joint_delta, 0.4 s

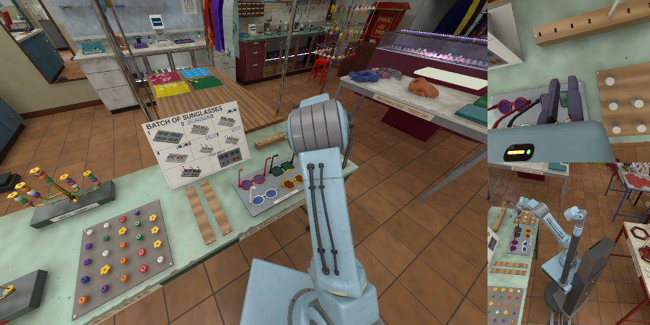R joints -34 40 -42 90 56 59 80, 686 153 152, 43 42 -80, 70 -72 0, 14. Torso joints 450. Base. Head 15 46. Camera 18 205 613, 67 18 -72, 26 -97 0

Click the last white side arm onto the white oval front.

R618634533239507573546500 B500500500 E499500
